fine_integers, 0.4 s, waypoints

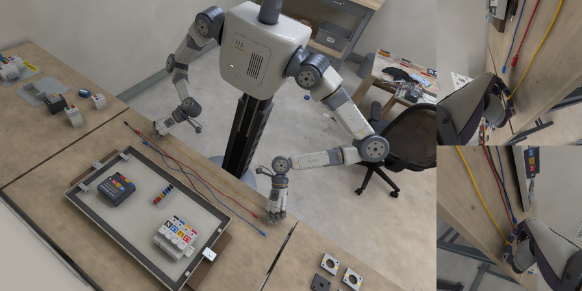R 357 -258 5, -1 -61 -79, 100 -2 0, 0, tips 18 36 106, 19 55 109, 6 43 65, -9 41 58, -21 40 53. L 367 408 5, 1 62 -79, -100 2 0, 0, tips 18 -37 106, 19 -56 108, 7 -45 62, -10 -43 56, -22 -42 51. Base. Camera 938 361 942, -58 -29 -76, -58 80 14
35668,-25757,529,18558,18289,-6396,0,1769,3612,10644,1885,5539,10861,644,4346,6518,-945,4070,5763,-2129,4005,5265,36715,40791,506,-18231,18521,6281,0,1770,-3662,10638,1876,-5603,10838,650,-4520,6242,-970,-4340,5552,-2200,-4181,5087,0,0,0

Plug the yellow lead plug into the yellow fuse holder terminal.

38319,-26144,6590,18854,17905,-5573,0,2106,5869,8981,2405,3257,9018,645,4445,6277,-996,4152,5639,-2106,4045,5209,39623,39312,6330,-19835,17944,4760,0,2078,-5990,8964,2361,-3446,9163,653,-4439,6295,-984,-4278,5574,-2167,-4182,5087,-1,16,-1
